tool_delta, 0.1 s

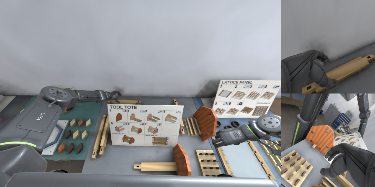R 383 534 117, 2 100 -3, -100 2 -5, 30, tips 12 18 105, 20 60 105, 5 60 105, -8 34 55, -18 33 50. L -176 681 499, 43 90 0, -1 0 -100, 57, tips 13 -5 104, 19 -74 105, 5 -74 105, -8 -33 55, -18 -33 50. Base. Camera 739, 0 78 63, 100 0 0

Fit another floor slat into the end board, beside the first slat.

R500500500t500500499m500500499r500500500l500500500 L495500510500500500501t500500500i500500500m500500500r500500500l500500500 B500500500
